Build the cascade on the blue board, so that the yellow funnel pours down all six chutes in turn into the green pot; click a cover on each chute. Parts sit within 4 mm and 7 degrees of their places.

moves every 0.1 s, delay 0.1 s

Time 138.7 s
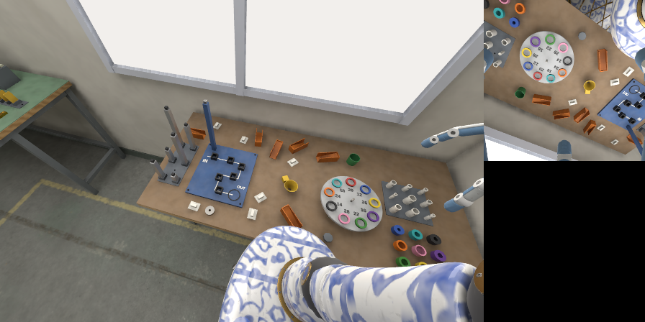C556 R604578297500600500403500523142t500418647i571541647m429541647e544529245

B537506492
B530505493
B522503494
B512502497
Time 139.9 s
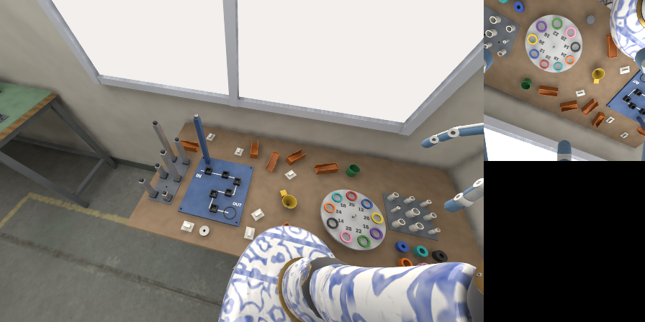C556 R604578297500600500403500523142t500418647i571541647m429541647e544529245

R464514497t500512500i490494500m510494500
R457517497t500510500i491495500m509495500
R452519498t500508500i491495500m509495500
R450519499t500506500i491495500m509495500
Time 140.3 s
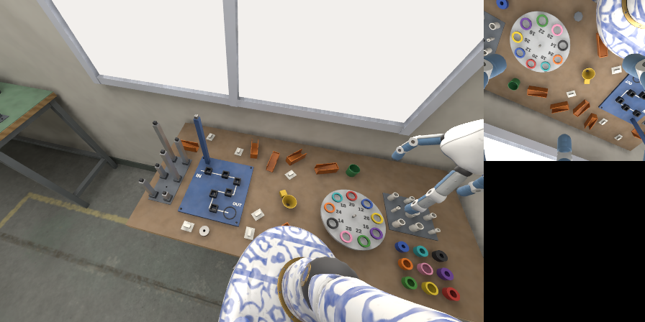C556 R587585296500600500403500523122t500431647i560534647m440534647e538531234

R450520500t500505500i491495500m509495500
R449520503t500506500i491495500m509495500
R450520505t500507500i491495500m509495500e489508485
R450521507t500508500i491494500m509495500e491506489
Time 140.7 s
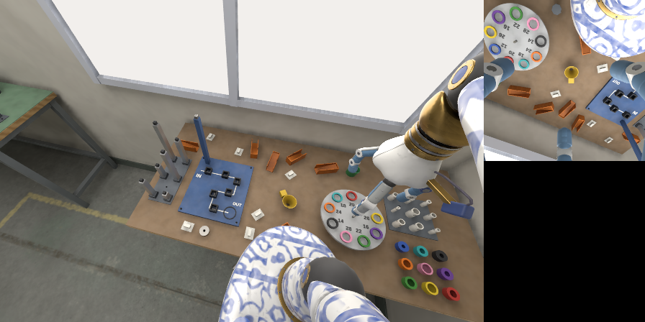C556 R563595296501600499403501523097t500440647i547527647m453527647e530536222

R450521509t500508500i490494500m510494500e495504493
R450520511501500502500t500508500i490494500m510494500e498501497
R451520513t500508500i490494500m510494500e500499502
R451520514t500508500i489494500m511494500e501497507
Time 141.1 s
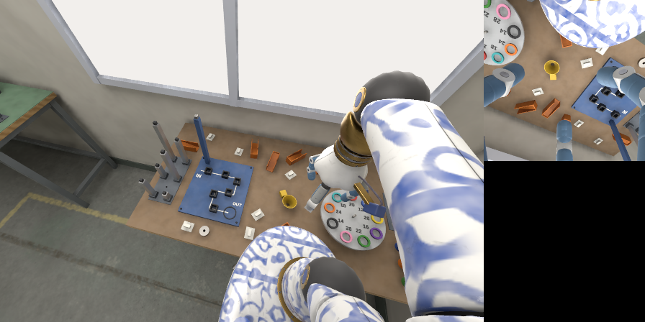C556 R544603299501600500403501523075t500449647i537521647m463521647e529537220

R451521515t500511500i489494500m511494500e502495512
R451521516t500512499i489494499m511494499
R451521516t500513499i495497499m505497499
R451520517t500513500i496498500m504497500
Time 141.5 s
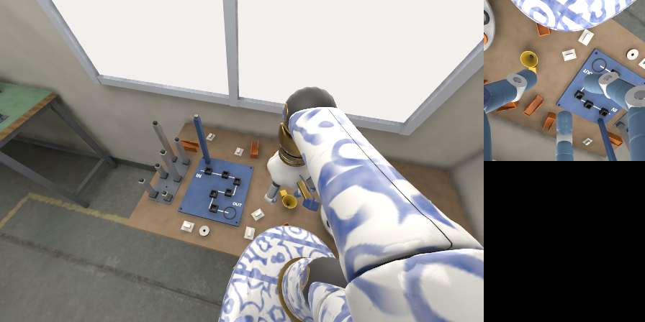C556 R523613305501600499403501523047t500463647i524514647m475514647e530534225

R451520517t500503500i498499500m502499500
R451521517t500509496i483490493m517490493
R451521517t500502500i499499500m501499500
R452521517500500501500t500508498i492495497m508495497
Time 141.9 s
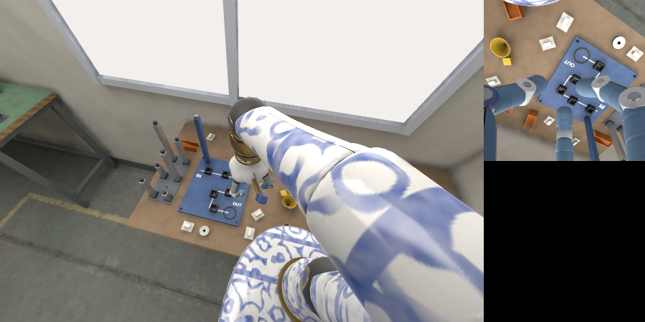C556 R500623312502600499403502523024t500474645i514508644m485508644e535529247

R451521517t500519493i482489489m518489489
R449520518501500503500t500500501i506503502m494503502
R449521517
R449522516m486509506
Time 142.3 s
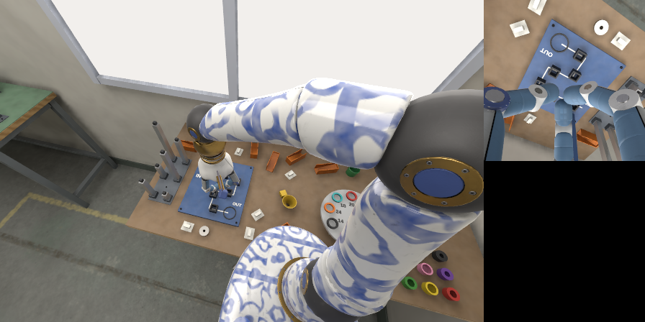C556 R479632319501600500403501523022t500479645i516508644m484508645e541534282

R450522516i506504502
R451522517
R451523517
R451523516
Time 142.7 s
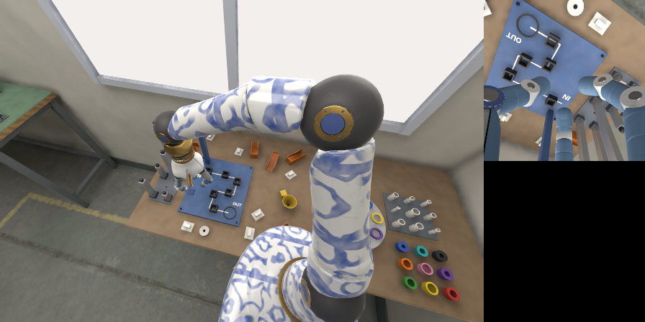C556 R460640324500600499403500523033t500475646i521512646m479512646e532543298

R453524516501500500500
R453525517
R454527516
R456530515
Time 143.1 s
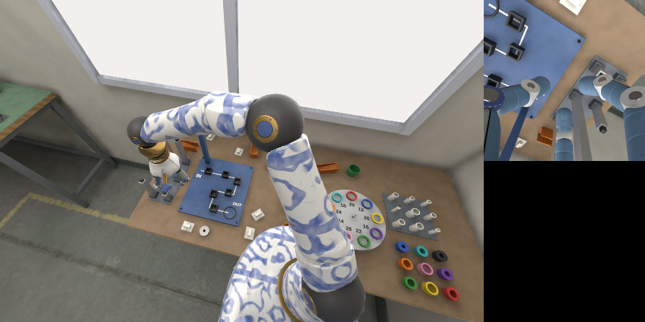C556 R437652331501600499403501523034t500475646i521512646m478512646e510561310

R459534514e464544510
R464536513
R471537511
R479535508
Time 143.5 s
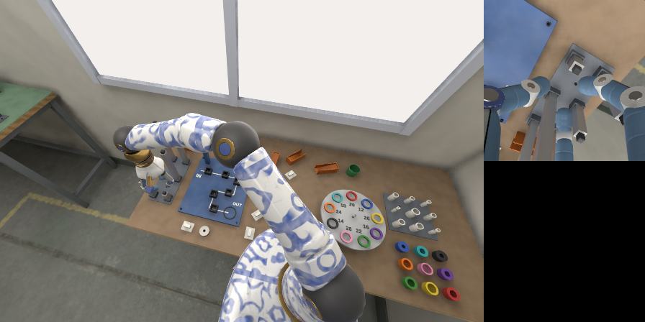C556 R421666336501600499403501523034t500475646i521512646m478512646e495580312

R488530505
R495524503
R499513502
hold
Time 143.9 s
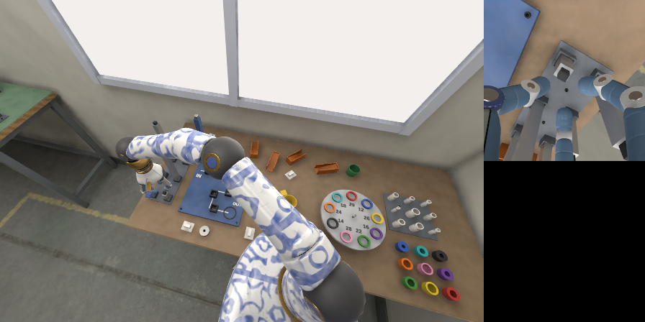C556 R418676337500600499403500523034t500475646i521512646m478512646e491588312

hold
hold
R502502496
R503506493499501500500
R502512495
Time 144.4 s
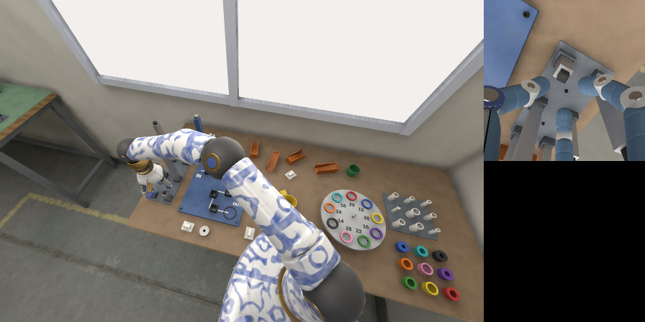C556 R418677337500600500403500523034t500475646i521512646m478512646e491587313

R501519498
R501521499
R501519500
R500515500
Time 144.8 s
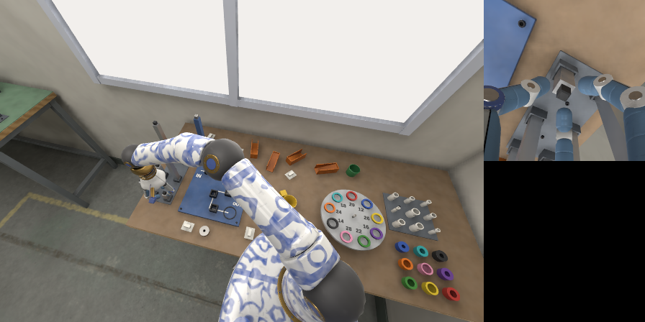C556 R419684335500600499403500524034t500475646i521512646m478512646e491590313

R500511500
R500506500
R500502500
hold
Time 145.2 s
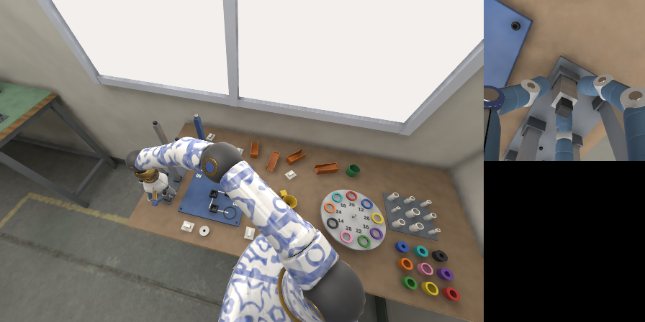C556 R419689336500600499403500524034t500475646i521512646m478512646e490593313

hold
Rt500502500i498499500m502499500
Rt500508500i496498500m507496500
Rt500509500i496498500m508495500
Rt500504500i496498500m504498500
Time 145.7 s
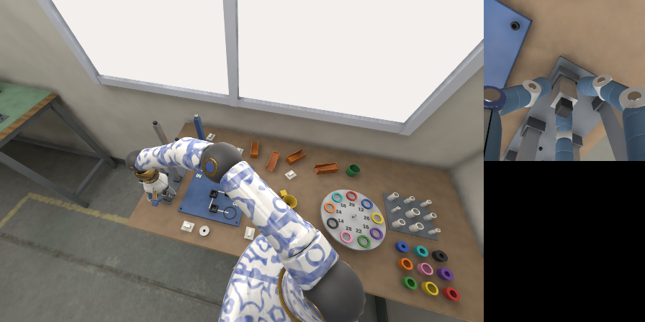C556 R419689336500600499403500524029t500478646i520511646m480511646e490593313

Rt500503500i496498500
Ri497499499m503499499
Rt500505498i493496497m508496497
Ri492496496m509495496
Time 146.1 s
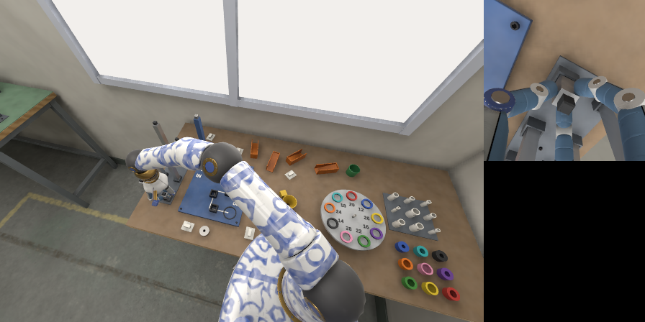C556 R418689336500600499403500524021t500484647i517510647m484509647e490593313

R500498500t500505497
R500488500
R500478500m509496496
R504473499i492496496
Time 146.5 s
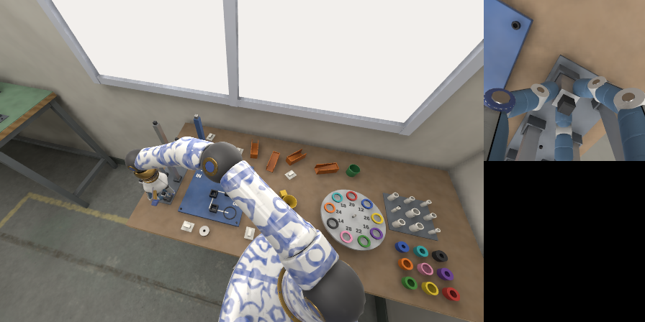C556 R418686336500600499403500524018t500485645i516509646m484508647e490590313

R508472498
R515475497m510496495e517477504
R523479495
R533484493t500505498i491496496
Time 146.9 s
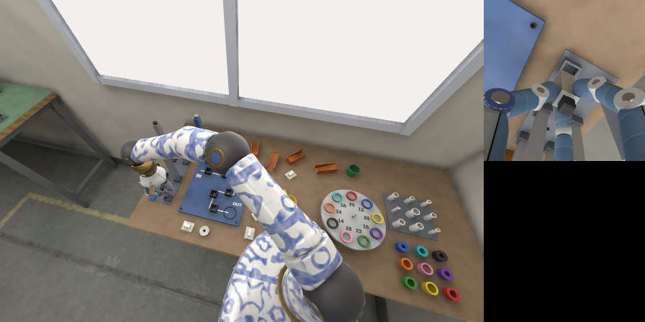C556 R422676335500600499403500524018t500485645i516509646m485508646e495583314

R542487491t500506498i490496496m511495495
R547492490
R549496490i490496495
R549500490
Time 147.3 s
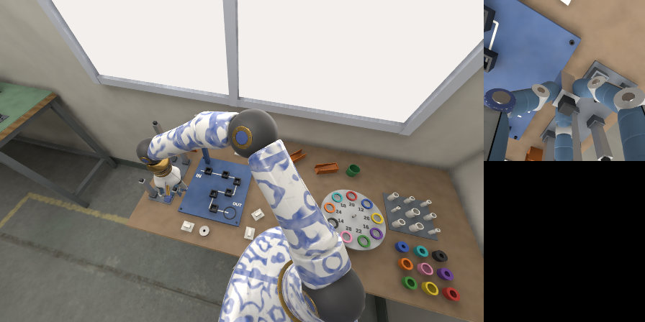C556 R439670331499600500403499524018t500485646i517509646m485508646e508568314

R549502490
R544504491
R538507491500499499500e522488497
R530511493
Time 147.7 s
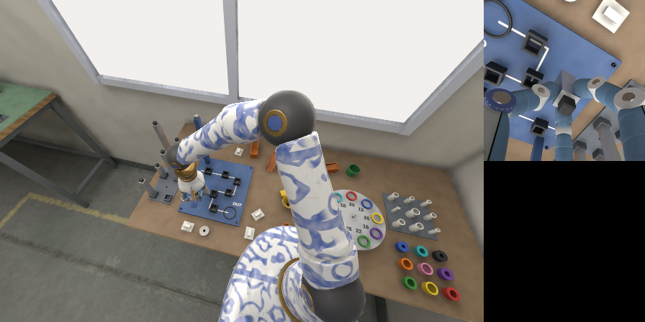C556 R459671327499600500403499524017t500486646i516508646m485508646e521557312

R522513496
R512515498m512496494
R506516499
R502510499
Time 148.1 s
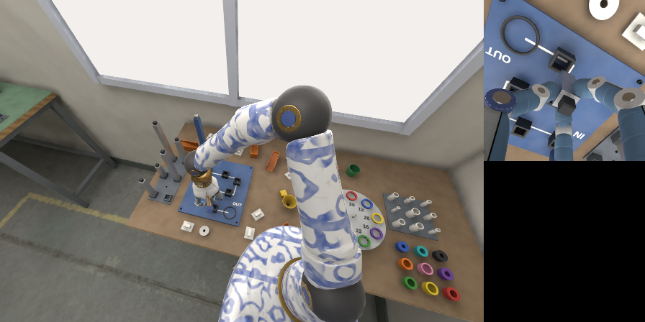C556 R470677325500600500403500523017t500486646i516508646m485508646e525557313

hold
hold
hold
R501502498500501500500
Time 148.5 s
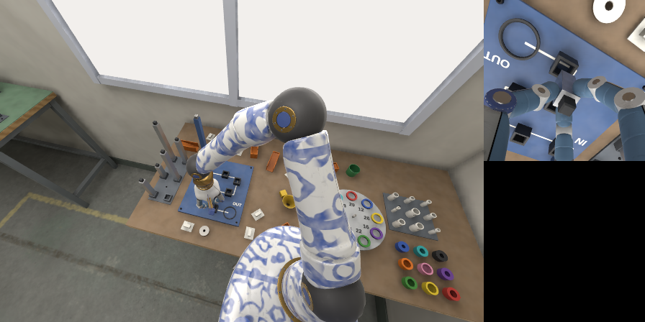C556 R470679325500600500403500523017t500486646i517509646m485508646e525557313

R502505496500502500500i489497496
R502505497500502500500
R502504498
R502503498
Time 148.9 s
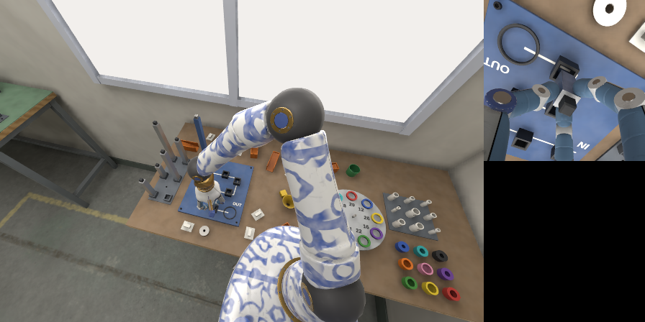C556 R471681324500600500403500525017t500486645i517509646m485508646e524557313

R501504499
R500504499
R500505500
R500506501498500501500
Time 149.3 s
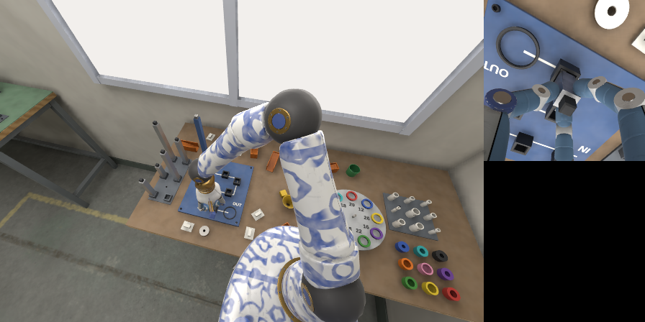C556 R471683323500600500403500525017t500486645i517509646m485508646e523559314

R501508503496501502500
R501509503496500502500
R501509501497500501500
R500507500
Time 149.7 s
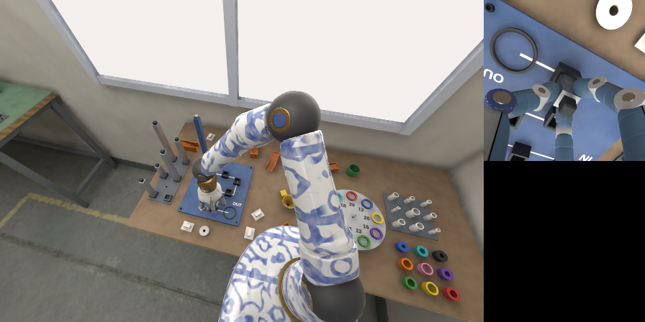C556 R471686324498600495403500526017t500486645i517509646m485508646e524562317

R500504500
R500502500
R500502500
hold
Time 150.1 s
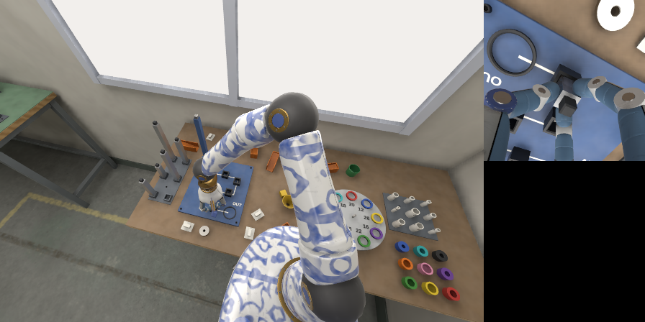C556 R471688324498600494403500526017t500486645i517509646m486508646e524563318

hold
Rt500502499i494499498m506498498
R500501500t500499500i499500500m501500500
R500500500i501501500m499500500
R500498500t500499500i501501500m499501500
R500488500t500498500i501501500m498501500
R500478500t500497500i502502500m498502500
R502473500500501500500t500490501i507505500m493505500
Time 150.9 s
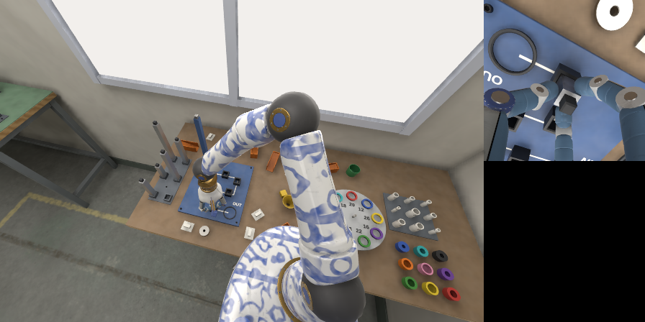C556 R471686324498600494403500526021t500484646i519510647m484509646e525562317

R505474501500502500500t500485501i511507500m488508500
R512479503499505500500t500481500i514509500m485509500
R521485506499507499500t500486500m488507500
R533490510500510499500t500492500
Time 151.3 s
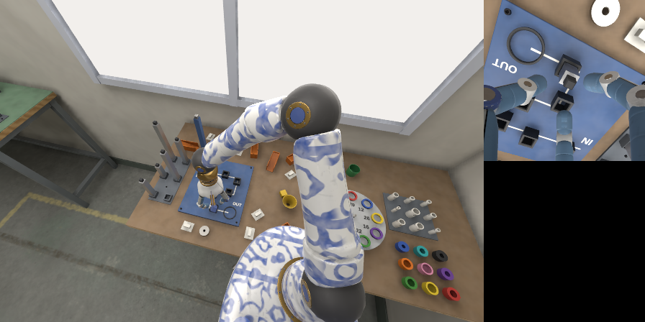C556 R475674325498600494405500531054t500465646i531518647m471517646e533554312

R542494512500513499500
R549497514500514499500
R552499515500515499500e530491493
R552500515500515499500e529493493
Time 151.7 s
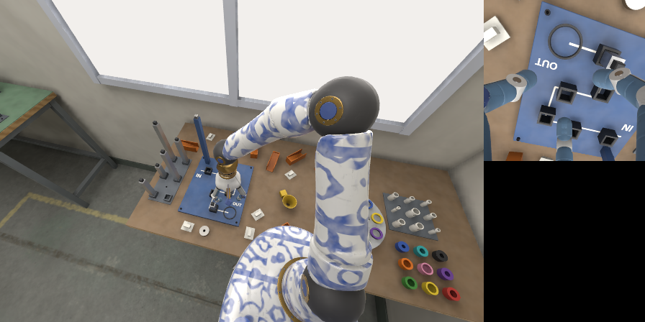C556 R494672331498600495413501549064t500461647i535520647m466520646e545549308

R553500515500515498500e526495492
R552501515500514498500
R553501515501515499500
R553501515501515499500
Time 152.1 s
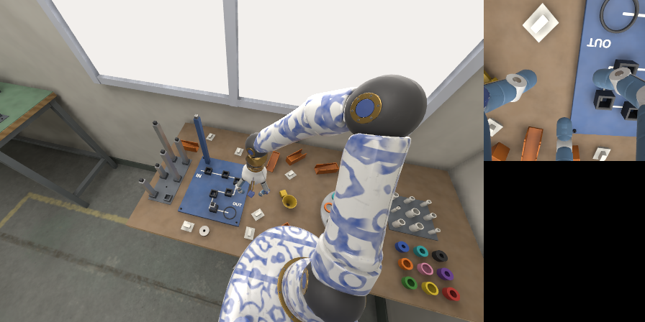C556 R516673338498600495426502567064t500461647i535520647m466520646e557547305

R553501515500515498500
R551501515500515498500
R552501515501515499500
R553500515501515499500
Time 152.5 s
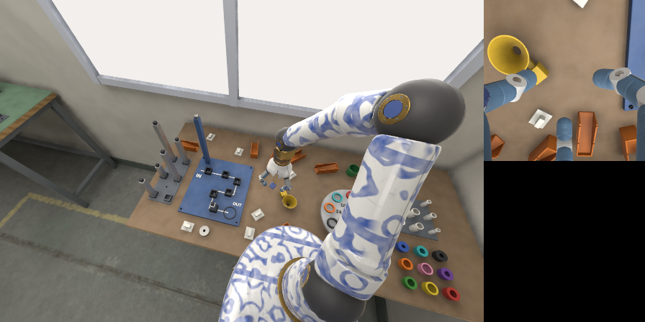C556 R539673345498600496443502582064t500461647i535520647m466520646e566547302

R552500515501514499500
R552501515500514498500
R552501515500515498500
R553501515501515499500e523510499
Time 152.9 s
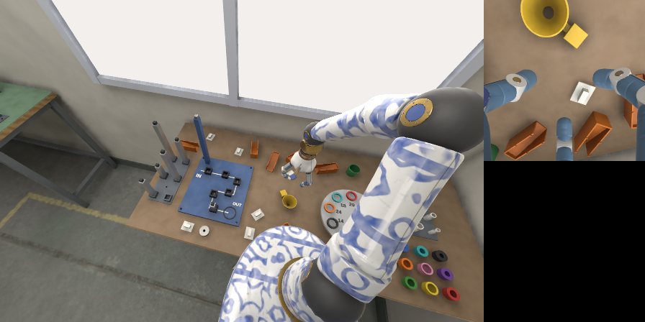C556 R559673351499600497460502592064t500461647i535520647m466520646e573549301

R552501514501515499500e523512499
R552501514501515499500
R551501515501515499500
R552501515501515499500
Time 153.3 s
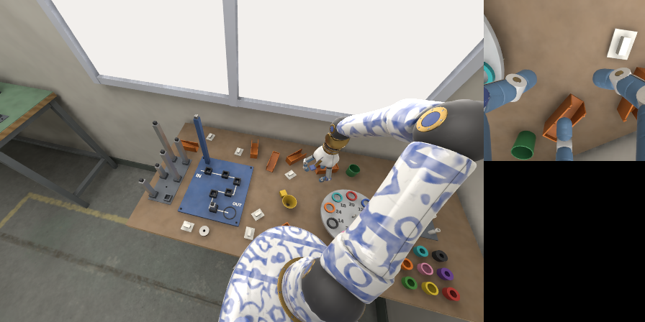C556 R582674358499600498482502598064t500461647i535520647m466520646e583554301

R553501515501515499500
R553501515501515498500
R552502515501515498500
R550503515501515499500
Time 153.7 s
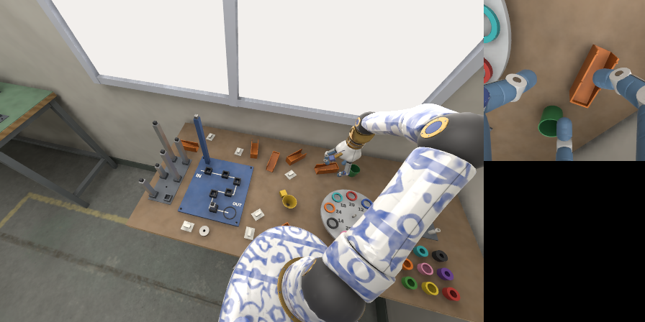C556 R605674365499600499505501600064t500461647i535520647m466520646e591562303

R548505514501514499500
R542509512501512499500
R533512510501510499500
R523514507501508499500
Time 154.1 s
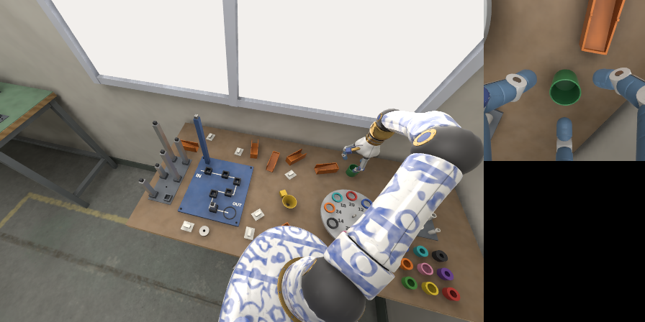C556 R625677372499600499526501597064t500461647i535520647m466520646e597574307

R512514505501506499500
R505509502
hold
R500500500
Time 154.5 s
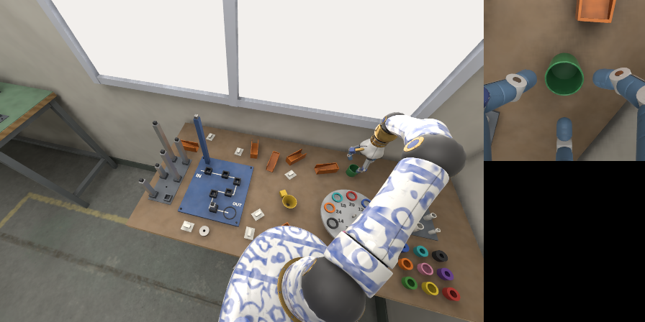C556 R632682374499600500535500594064t500461647i535520647m466520646e600582309

hold
R500501500
R498507499
R497515499
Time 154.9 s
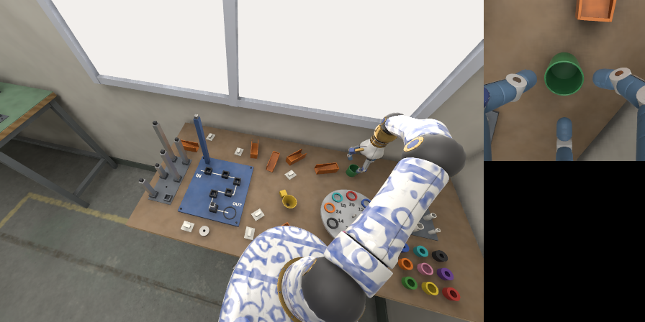C556 R632682374500600500534500594064t500461647i535520647m466520646e600582309

R498519500
R499519500
R499516500
R500512500
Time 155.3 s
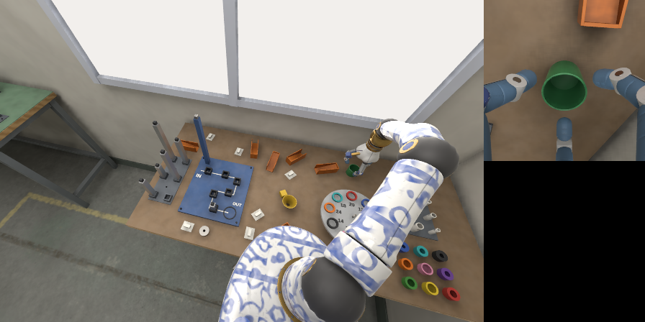C556 R631690374500600500534500594064t500461647i535520647m466520646e600586311

R500507500
hold
hold
hold
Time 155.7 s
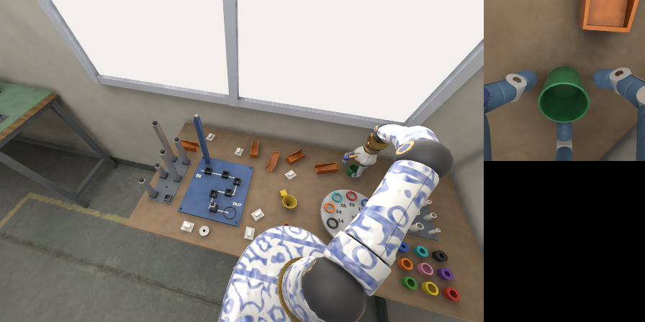C556 R631693374500600500534500594064t500461647i535520647m466520646e601588311

Rt500505500i495497500m504498500
Rt500511500i490494500m509495500
Rt500502500i498499500m501499500
Rt500504499i494497499m506497499
Rt500502500i498499500m501499500
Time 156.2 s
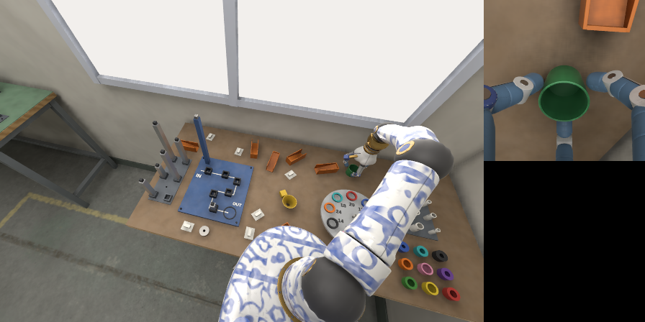C556 R631693374500600500534500594052t500467647i529517647m470517646e601588311

Rt500504500i496498500m503498500
Rt500504500i497498500m503498500
Rt500499500i500499500m503498500
Rt500503499i496498499
Rt500506498i492495497m507496498
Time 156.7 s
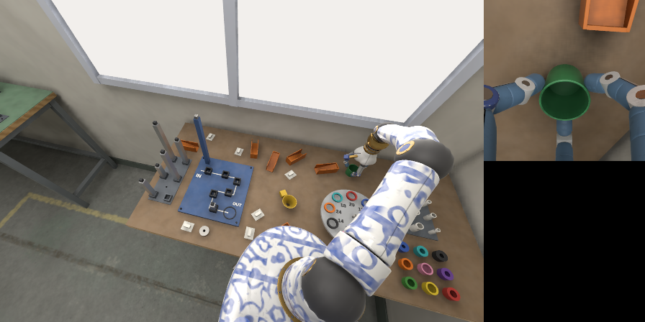C556 R631693374500600500534500594046t500469647i527515647m473515646e601588311

R500493499t500508498i491495497
R499482499e501488494
R495472498500501500500t500506498m507496497
R490468497500502500500
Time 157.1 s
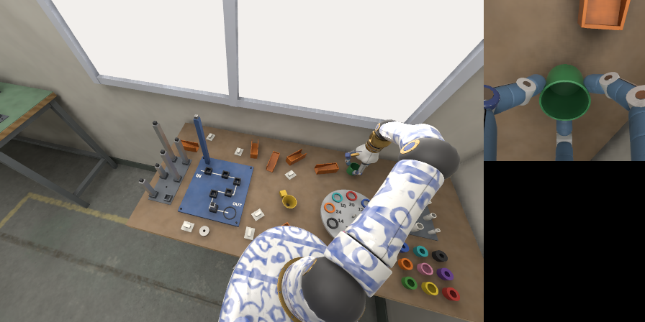C556 R630687373500600500535500594044t500471646i526515646m474515646e600583309

R483468494
R475472491500501500500
R467477488500502500500
R459481485500502501500
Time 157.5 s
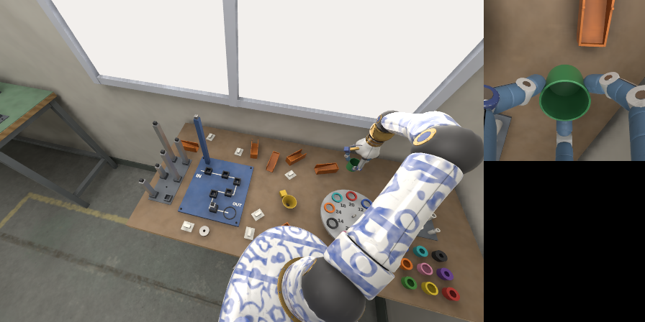C556 R620675369501600501537499593044t500471646i526515646m474515646e594568305

R453485483500502501500
R450490482499502501500
R449494482499502501500
R449497483499502501500
